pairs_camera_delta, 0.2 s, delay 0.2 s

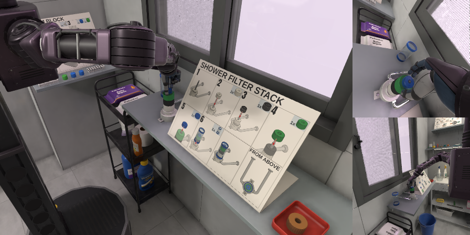R -31 -110 938, 1 82 58, 18 -57 80, 41, tips 12 13 104, 20 66 105, 5 66 105, -8 34 55, -18 32 50. Base. Camera 587, -1 -81 -58

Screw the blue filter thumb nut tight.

position x=+1 y=+1 z=+0 rotation rx=-0.3 ry=-29.1 rz=-20.9 grip=+1 thumb thumb_x=+0 thumb_y=+0 thumb_z=+0 index index_x=+0 index_y=+1 index_z=+0 middle middle_x=+0 middle_y=+0 middle_z=+0 little little_x=+1 little_y=+0 little_z=-1 | base forward=+0 left=+0 turn_left=+0.0
